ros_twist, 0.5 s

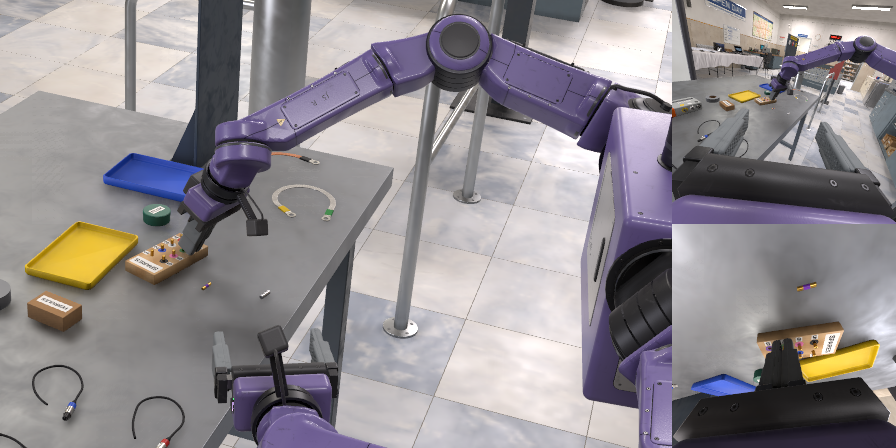R 702 -175 39, 39 -17 -90, 39 92 0, 4. L 481 279 197, 35 -93 -7, -93 -35 1, 94. Camera 285 1258 894, 12 -87 -48, -98 -18 9

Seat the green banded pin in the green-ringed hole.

right_twist: {linear: {x: 0.001, y: 0.000, z: -0.007}, angular: {x: 0.00, y: 0.00, z: 0.00}}
right_gripper: {position: 0.000}
left_twist: {linear: {x: 0.000, y: 0.000, z: 0.000}, angular: {x: 0.00, y: 0.00, z: 0.00}}
left_gripper: {position: 0.094}
